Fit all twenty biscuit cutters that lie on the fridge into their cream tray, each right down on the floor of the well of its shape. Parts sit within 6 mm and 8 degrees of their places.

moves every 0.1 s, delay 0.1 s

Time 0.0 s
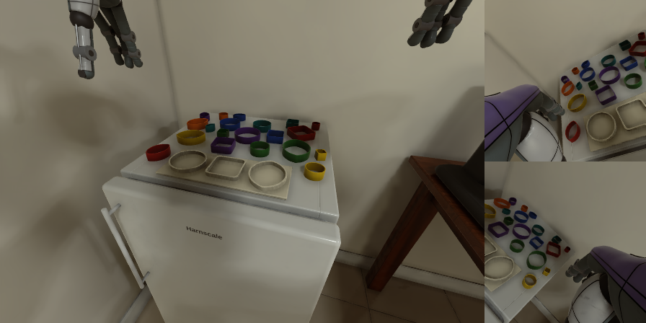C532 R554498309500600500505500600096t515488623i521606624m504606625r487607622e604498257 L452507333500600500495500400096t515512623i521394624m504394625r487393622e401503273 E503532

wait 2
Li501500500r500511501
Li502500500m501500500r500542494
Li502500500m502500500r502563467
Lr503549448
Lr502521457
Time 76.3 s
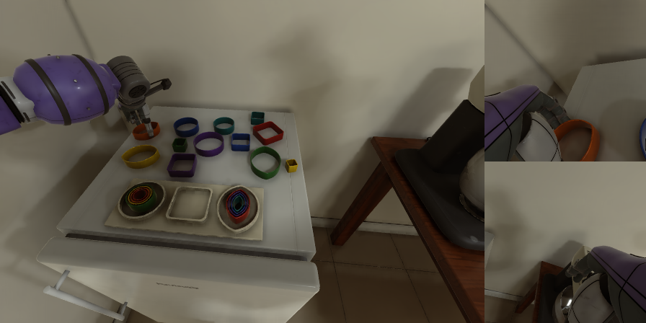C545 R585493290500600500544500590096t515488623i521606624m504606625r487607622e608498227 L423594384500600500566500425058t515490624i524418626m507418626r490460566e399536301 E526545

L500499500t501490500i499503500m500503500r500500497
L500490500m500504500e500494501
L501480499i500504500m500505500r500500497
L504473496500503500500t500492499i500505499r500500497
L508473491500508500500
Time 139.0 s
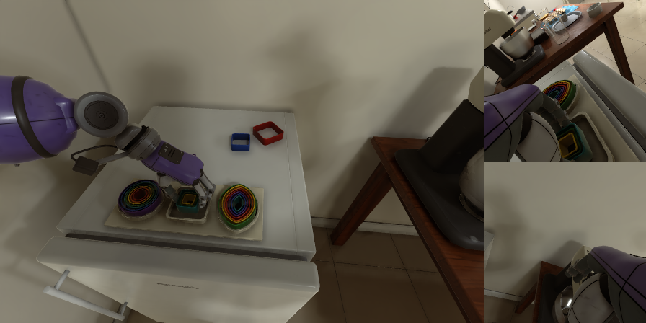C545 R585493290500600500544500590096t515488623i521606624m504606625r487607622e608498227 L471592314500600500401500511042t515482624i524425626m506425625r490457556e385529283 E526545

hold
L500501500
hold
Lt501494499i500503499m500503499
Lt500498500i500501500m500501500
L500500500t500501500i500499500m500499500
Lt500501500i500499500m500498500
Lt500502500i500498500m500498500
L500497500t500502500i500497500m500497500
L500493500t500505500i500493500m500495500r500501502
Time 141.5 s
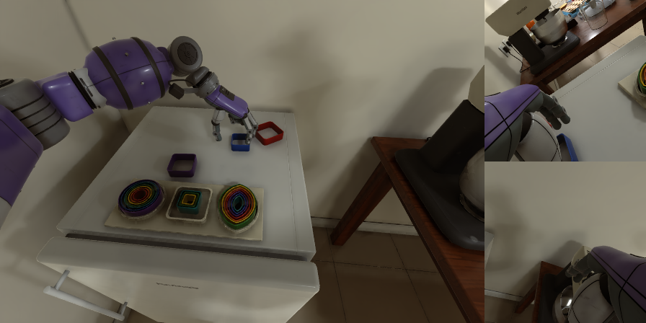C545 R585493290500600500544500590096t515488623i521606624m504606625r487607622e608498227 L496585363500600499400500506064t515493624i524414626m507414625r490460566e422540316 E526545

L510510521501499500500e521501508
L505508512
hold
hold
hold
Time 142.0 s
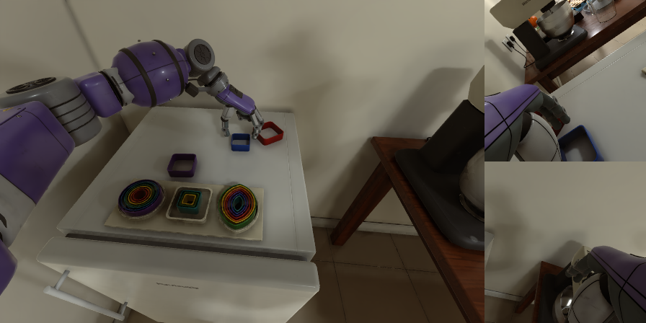C545 R585493290500600500544500590096t515488623i521606624m504606625r487607622e608498227 L499588369500600499400500505064t515493624i524414626m507414625r490460566e428541318 E526545

L500510500t500495500i500504500m500505500
L500519500501499500500
L500517500t500495500i500505500m500505500
L500509499t500496500i500505500m500505500
L500504500t500496500i500505500m500505500
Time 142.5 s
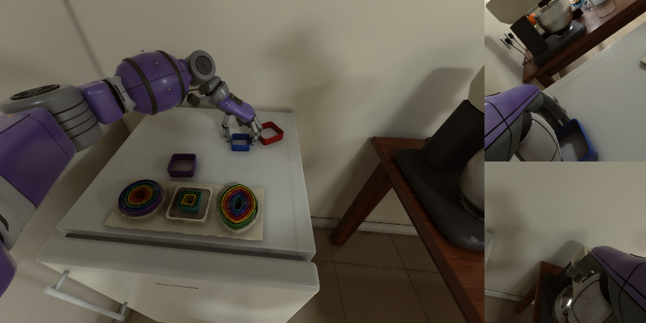C545 R585493290500600500544500590096t515488623i521606624m504606625r487607622e608498227 L499594369500600500400500504054t515488624i524419626m507419625r490460566e428543317 E526545

Lt500499500i499500500m499500500
L500501500t501494500i499501500m500501500r500500499
L500499500t501490499i499503499m500503499r500500497
L500490500t501491499
L500480499t500491499i500505499m500505499r500500497
L497472495r500500497
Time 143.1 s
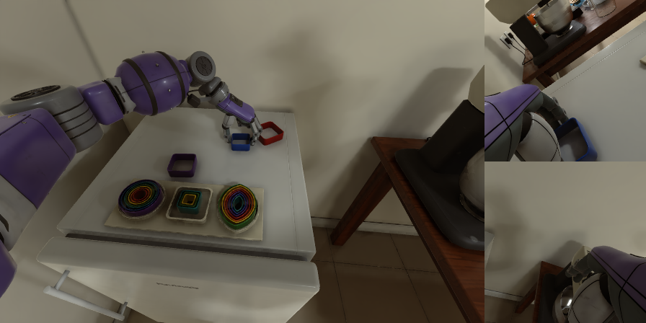C545 R585493290500600500544500590096t515488623i521606624m504606625r487607622e608498227 L499592369500600500400500504052t515487624i523419625m506420625r490460563e427542317 E526545

L494471488500501500500i500505500
L489479479r500499497
L484488469499501500500e468492486
L478496458499501500500e460492480
L475499452499502500500r500499498
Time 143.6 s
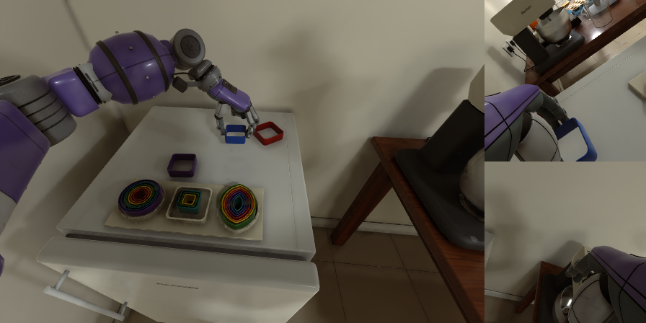C545 R585493290500600500544500590096t515488623i521606624m504606625r487607622e608498227 L493581358500600501400500506052t515487624i524420625m506420625r490459559e413537312 E526545

L474500449
L474500448499502500500
L473500447r500499499
L474501448499502500500
L476502453
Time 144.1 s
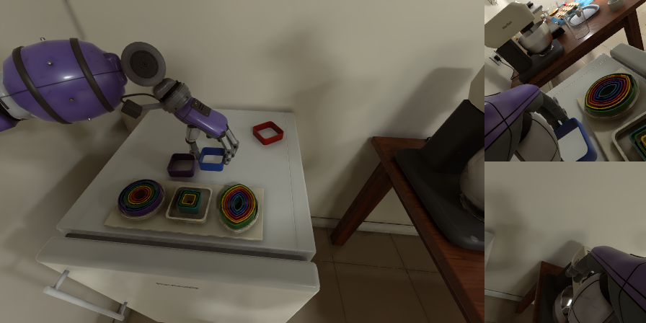C545 R585493290500600500544500590096t515488623i521606624m504606625r487607622e608497227 L479581331499600501400499508052t515487624i524420625m506420625r490457556e392533294 E526545

L480502460
L485504469499501499500
L490505479
L494503490499501500500
L498501497
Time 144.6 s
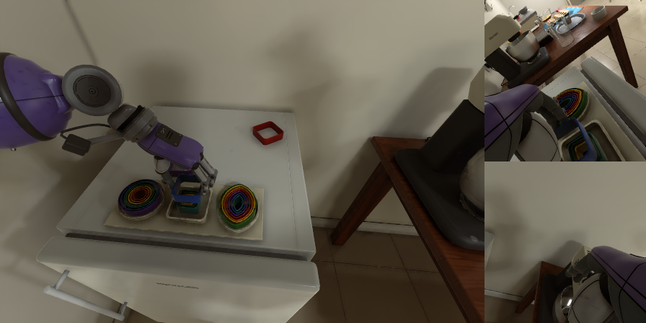C545 R585493290500600500544500590096t515488623i521606624m504606625r487607622e608497227 L471582314500600501400500510052t515487624i524420625m506420625r490457556e384528282 E526545

hold
hold
L500504500500503500500
L501509500500505500500
L501513500500504501500
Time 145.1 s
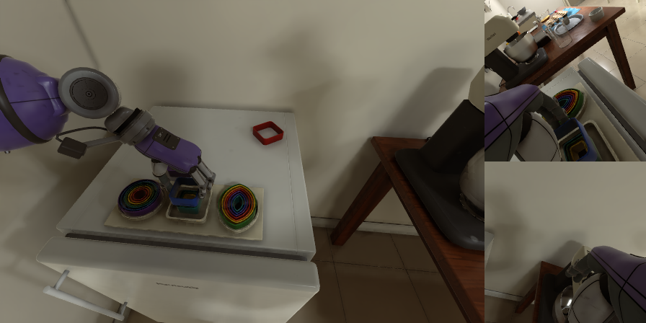C545 R585493290500600500544500590096t515488623i521606624m504606625r487607622e608497227 L471583314500600500401500513052t515487624i524420625m506420625r490457556e385529283 E526545

L500515501
L500515500
L500514500
L500511500
L500508500
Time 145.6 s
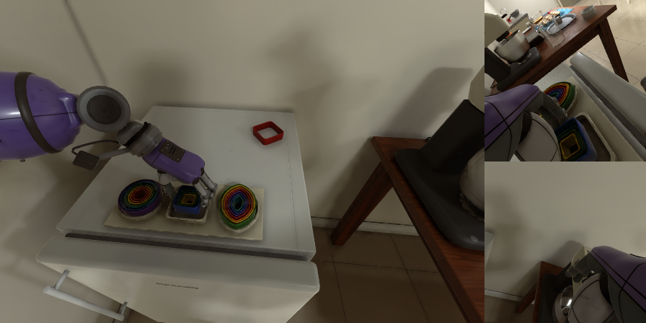C545 R585493290500600500544500590096t515488623i521606624m504606625r487607622e608497227 L471591314499600500401499515052t515487624i524420625m506420625r490457556e386530284 E526545

hold
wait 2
Lt500493500i500503500m500503500
L499501500t500498500i500501500m500501500
Lt500501500i500499500m500499500
L500500500t500502500i500499500m500498500
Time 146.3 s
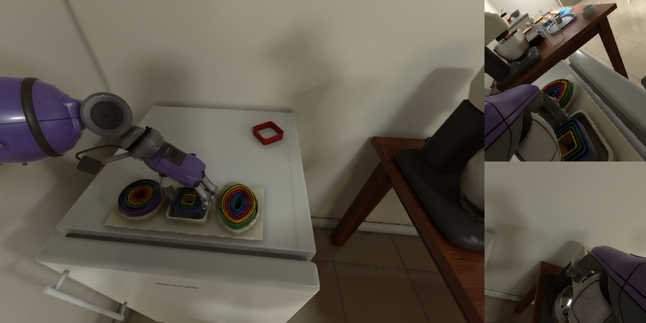C545 R585493290500600500544500590096t515488623i521606624m504606625r487607622e608497227 L471592314500600501401500515052t515488624i524420625m507421625r490457556e385530284 E526545

L500498500t500503500i500498500m500498500
L500494500t500504500i500497500m500497500
L500487500t500507500i500493500m500494500r500501501
L499482501t500509500i500491500m500491501r500501505
L497484507500499500500t500506500r500502506
